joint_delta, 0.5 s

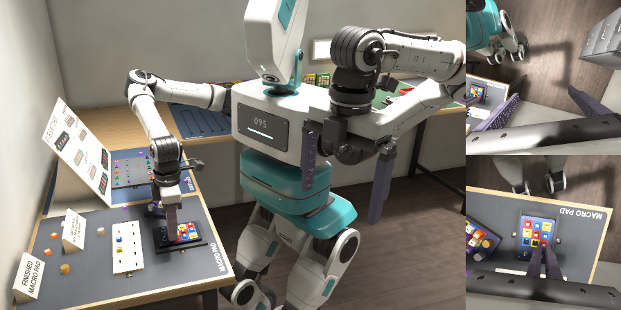R joints 108 19 -111 101 -76 73 -80, 426 -52 835, 0 0 -100, 41 91 0, 10. L joints 3 135 16 94 137 -101 14, 343 398 1126, 0 0 -100, 0 100 0, 128. Torso joints 267. Base. Camera 857 723 1492, -58 -69 -43, -76 65 -1

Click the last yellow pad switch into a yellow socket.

R499514516405522545397501 L499500500500500500500500 B500500500
